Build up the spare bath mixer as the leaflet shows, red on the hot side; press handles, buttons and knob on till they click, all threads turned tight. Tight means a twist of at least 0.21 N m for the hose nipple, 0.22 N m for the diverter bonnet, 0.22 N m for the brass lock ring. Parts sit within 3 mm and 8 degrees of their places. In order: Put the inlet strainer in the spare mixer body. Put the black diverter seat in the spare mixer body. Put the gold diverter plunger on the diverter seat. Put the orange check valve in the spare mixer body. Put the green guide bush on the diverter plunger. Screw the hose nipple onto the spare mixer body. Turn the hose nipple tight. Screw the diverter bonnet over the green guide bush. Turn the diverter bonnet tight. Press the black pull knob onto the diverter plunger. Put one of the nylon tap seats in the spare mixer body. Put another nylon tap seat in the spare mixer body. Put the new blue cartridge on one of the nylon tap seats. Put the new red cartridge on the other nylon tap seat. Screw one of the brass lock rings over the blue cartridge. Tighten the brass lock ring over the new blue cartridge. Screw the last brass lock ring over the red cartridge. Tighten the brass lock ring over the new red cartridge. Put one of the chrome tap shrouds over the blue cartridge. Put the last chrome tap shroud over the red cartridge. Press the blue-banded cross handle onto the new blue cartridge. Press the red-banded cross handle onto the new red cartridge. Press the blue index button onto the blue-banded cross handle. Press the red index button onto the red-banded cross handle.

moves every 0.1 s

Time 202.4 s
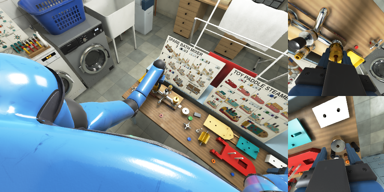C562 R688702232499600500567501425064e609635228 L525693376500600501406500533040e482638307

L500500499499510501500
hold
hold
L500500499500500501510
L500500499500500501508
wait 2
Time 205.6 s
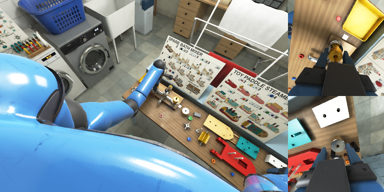C562 R688702232499600500567501425064e609635228 L525693376500600501528499596048e482638307

L500500499500468500500
hold
hold
L500500500500500500500
hold
L500499500500500500481
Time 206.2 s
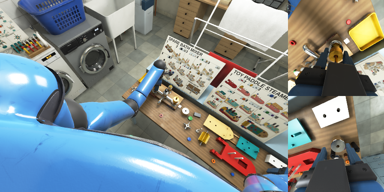C562 R688702232499600500567501425064e609635228 L525694376499600501499499600048e483638307

hold
hold
hold
hold
hold
L499500500500504500500
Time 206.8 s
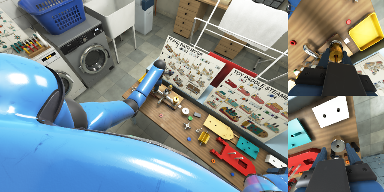C562 R688702232499600500567501425064e609635228 L525693376499600501499499600040e483638307

L499500500500522500500
L499500500500541500500
L500500500500549500500
L500500500500550501500
L500500501500551501500
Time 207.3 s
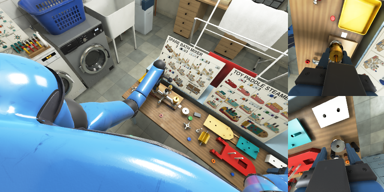C562 R688702232499600500567501425064e609635228 L525693376500600501565499576040e482638307

L500500501500551501500
L500500501500551501500
L500500501500551501500
L500500501500551502500
L500500501500551502500
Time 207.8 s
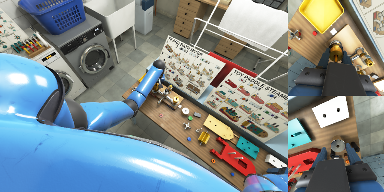C562 R688702232499600500567501425064e609635228 L525693376501600501599499488040e482638307

L500500501500551502500
L500500501500551502500
L500500501501551502500
L501500501501551502500
L501500501501551502500
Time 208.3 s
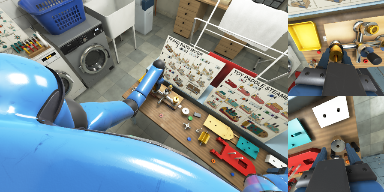C562 R688702232499600500567501425064e609635228 L524694376500600500546500411040e482638308

L501500501501552502500
L501500501501551501500
L501500500501551501500
L501500500501551501500
L501500500501551501500
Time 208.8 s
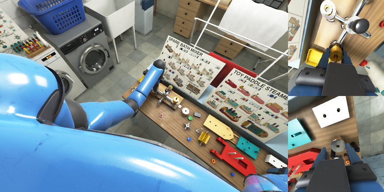C562 R688702232499600500567501425064e609635228 L524694376500600500451500413040e483638307

L501500500501551501500
L501500500501551501500
L501500500500551501500
L501500500500551501500
L500500500500551501500
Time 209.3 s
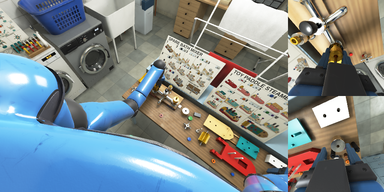C562 R688702232499600500567501425064e609635228 L525694376500600501400500492040e483638307

L500500499500547501500
L500500499500529501500
L500500499500510501500
L500500499500502501500
hold
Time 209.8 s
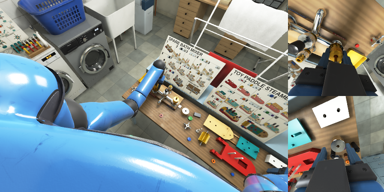C562 R688702232499600500567501425064e609635228 L525694376500600501407500537040e482638307

L500500500500500501510
L500500500500500501508
hold
hold
hold
hold
